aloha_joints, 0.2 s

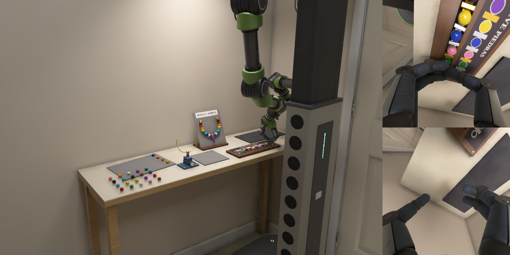R joints 16 -21 110 -34 -108 -57, 276 -341 937, 7 -4 -100, 79 61 3, 60, tips 0 -39 137, 12 38 139, -12 38 139. L joints -74 8 63 -40 -64 -81, 251 -188 832, -4 -13 -99, 99 11 -6, 0, tips 0 6 128, 12 -6 130, -12 -6 130. Torso joints 827. Base. Camera -921 1343 1487, 74 -61 -29, -63 -77 -1
[-1.295, 0.138, 1.105, -0.697, -1.114, -1.412, 0.00, 0.000, 0.006, 0.128, 0.012, -0.006, 0.130, -0.012, -0.006, 0.130, 0.272, -0.359, 1.914, -0.596, -1.887, -1.000, 0.47, 0.000, -0.039, 0.137, 0.012, 0.038, 0.139, -0.012, 0.038, 0.139, 0.827, 0.000, 0.000, 0.000]

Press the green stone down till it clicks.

[-1.293, 0.127, 1.144, -0.688, -1.155, -1.410, 0.18, 0.000, 0.023, 0.129, 0.012, -0.022, 0.131, -0.012, -0.022, 0.131, 0.273, -0.359, 1.911, -0.595, -1.885, -0.999, 0.47, 0.000, -0.039, 0.137, 0.012, 0.038, 0.139, -0.012, 0.038, 0.139, 0.828, 0.000, 0.000, 0.000]
